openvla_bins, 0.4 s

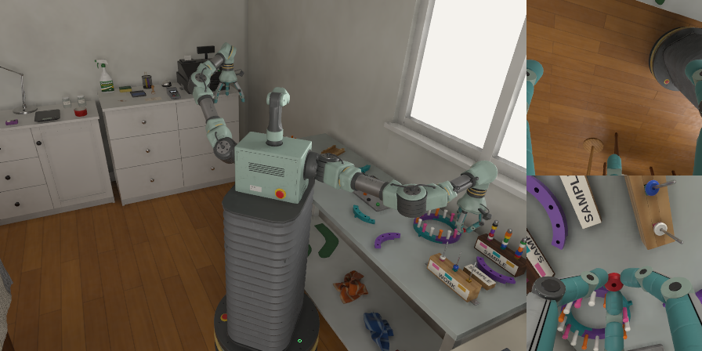R 750 197 1443, -2 87 49, -91 -22 35, 16, tips 0 -16 146, 14 8 146, -14 8 146. L -185 -414 2057, -2 87 49, 94 18 -29, 142, tips 0 82 147, 71 -41 147, -71 -41 147. Base. Camera 1044, 2 -87 -49

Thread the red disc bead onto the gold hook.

119 159 62 128 152 140 1 128 129 128 129 128 128 128 128 128 128 128 128 128 128 128 255 128 128 128 128 128 128 128 128 128 128 128 128
